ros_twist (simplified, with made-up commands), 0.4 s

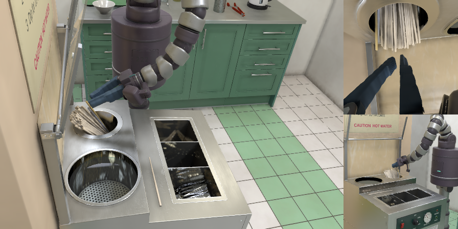R 450 -249 441, 4 -91 -42, 100 6 -5, 14. Camera 1455 -234 1153, -76 23 -60, 22 97 9

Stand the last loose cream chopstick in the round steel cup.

twist: {linear: {x: 0.111, y: 0.113, z: 0.000}, angular: {x: 0.31, y: 0.36, z: 0.49}}
gripper: {position: 0.000}
